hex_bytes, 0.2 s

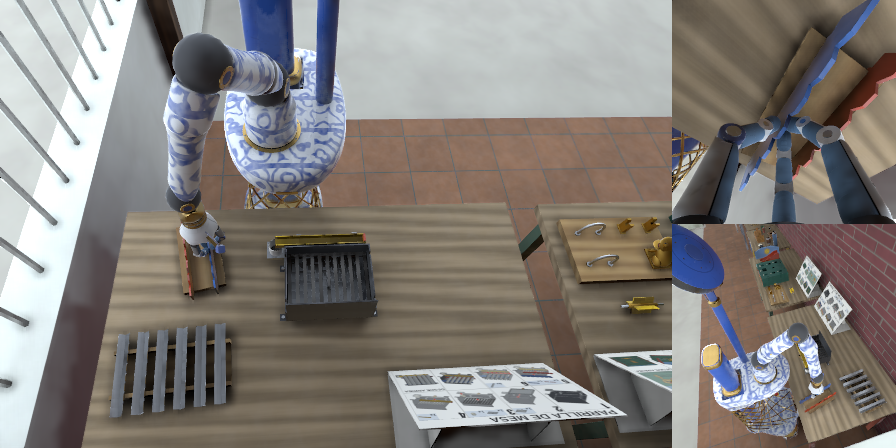R -288 1063 506, 0 100 -1, -96 0 -27, 7, tips 0 -13 147, 8 5 148, -9 5 147. Base. Camera 1114, 5 87 48, 100 -6 0

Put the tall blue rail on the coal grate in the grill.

800800800800800800FFF8008D87A775A79B7848DE778782800800800
